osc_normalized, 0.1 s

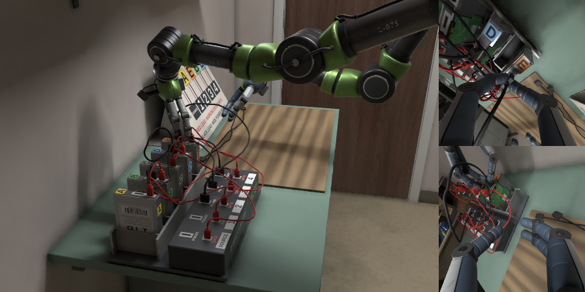R 632 -102 188, 42 65 -63, 47 -75 -46, 28, tips 0 -23 145, 12 22 147, -12 22 147. L 742 42 186, -20 10 -97, 60 -78 -21, 12, tips 0 1 142, 12 -12 143, -12 -42 147. Base. Camera 318 1142 690, 24 -87 -43, -96 -26 -2

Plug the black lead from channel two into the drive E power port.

[0.059, 0.085, -0.064, -0.002, -0.017, 0.004, 0.54, 0.000, 0.000, 0.000, 0.000, 0.000, 0.000, 0.000, 0.000, 0.000, 0.000, 0.000, 0.000, 0.000, 0.000, 0.000, 1.00, 0.000, 0.000, 0.000, 0.000, 0.000, 0.000, 0.000, 0.000, 0.000, 0.000, 0.000, 0.000]
